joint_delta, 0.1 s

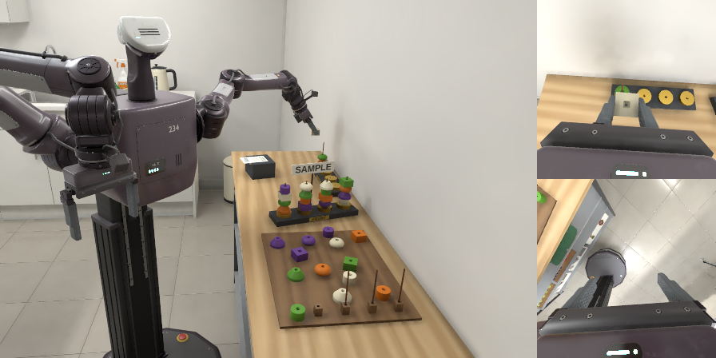R joints 9 137 19 129 -74 53 141, 331 -293 318, 0 0 -100, 0 -100 0, 110. L joints 66 126 -86 51 -50 33 -102, 63 893 207, 41 39 -82, 69 -72 1, 37. Torso joints 729. Base. Camera 994 -640 702, -57 73 -38, 78 62 3

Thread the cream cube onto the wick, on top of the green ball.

R501499498500499499498500 L522493473491517491501490 B500500500
